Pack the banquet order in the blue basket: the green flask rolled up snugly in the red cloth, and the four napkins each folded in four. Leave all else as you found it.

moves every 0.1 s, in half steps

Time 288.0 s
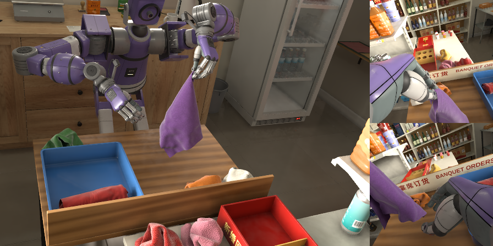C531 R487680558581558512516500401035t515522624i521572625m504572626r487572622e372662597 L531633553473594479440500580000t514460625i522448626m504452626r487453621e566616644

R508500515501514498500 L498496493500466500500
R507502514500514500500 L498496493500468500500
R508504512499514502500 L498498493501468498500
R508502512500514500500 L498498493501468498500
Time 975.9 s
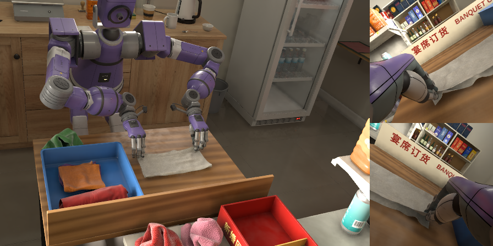C531 R493724552521591463534458416000t514543625i522551626m503548625r487547622e413668553 L549724575511590459466542584000t515461625i520448626m504453625r487453622e563667682

Rt502511495i499494497m501501498r500505500 Lt501487495i501507497m500499499r500495500
Rt501496499i499506500m501510500r500511500 Lt501500498i501493501m500489500r499486501
Rt501486500i499514501m500516501r500516501 Lt500510499i501490499m500487500r500484500
Rt502486500i500517500m500514501r501510500 Lt499513500i500484500m500484501r501490500
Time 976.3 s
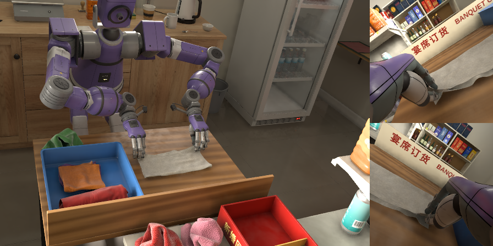C531 R493724552521591463534458416009t515535624i521558627m504561626r487560622e413668553 L549724575511590459466542584008t515465624i521441626m504442625r487439622e563667682

Rr500509500 Li500491499r501493499
Rt500496500i500505499 Lm500495500
Lt500501500m500499500
Ri500499500
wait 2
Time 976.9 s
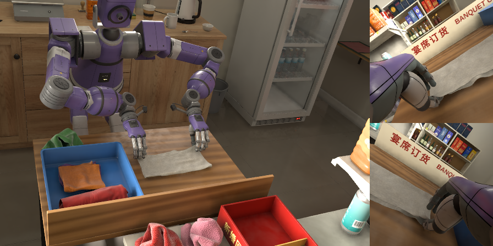C531 R493724552521591463534458416022t515528625i521565626m504566626r487566622e413668553 L549724575511590459466542584023t515472624i521434625m504434625r488434621e563667682

R499498502m500499500 L499498502
R497496503 L497496503
R498494506 L498494506
R498492509 L498492509
